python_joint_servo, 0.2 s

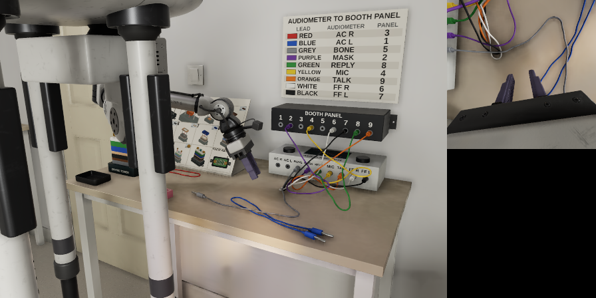R joints -64 96 96 136 -91 -54 4, 604 -119 76, 13 -45 -88, -96 -27 0, 31. Torso joints 664. Base. Camera -361 -603 438, 82 51 -26, 52 -85 -1
arm.servo_j([-1.119, 1.671, 1.682, 2.369, -1.590, -0.937, 0.062])
arm.gripper.move(0.031)
torso.move(0.664)
base.move(0.000, 0.000, 0.000)

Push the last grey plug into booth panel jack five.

arm.servo_j([-1.197, 1.579, 1.664, 2.311, -1.827, -1.044, 0.633])
